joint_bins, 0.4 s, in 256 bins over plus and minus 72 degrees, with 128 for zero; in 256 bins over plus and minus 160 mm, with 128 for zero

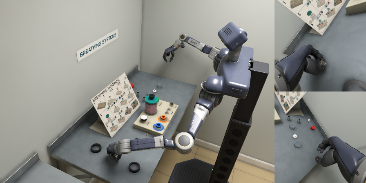R joints 69 82 -71 57 100 -75 -46, 549 -483 1055, 0 1 -100, 87 50 0, 19, tips 15 30 124, 24 65 126, 7 64 125, -10 40 66, -21 39 60. L joints 75 63 -82 49 102 -59 -70, 504 507 848, 3 -2 -100, -87 50 -3, 14, tips 15 -29 125, 24 -57 126, 6 -59 126, -10 -40 66, -21 -39 60. Torso joints 628. Base. Camera 23 1275 1928, 35 -75 -56, -90 -44 3

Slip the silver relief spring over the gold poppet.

128 128 128 128 128 128 128 52 128 128 128 128 128 128 128 128 128 128 128 128 128 128 128 129 129 128 130 128 128 129 0 129 120 126 128 128 127 128 131 127 128 128 126 129 128 126 128 128 128 128
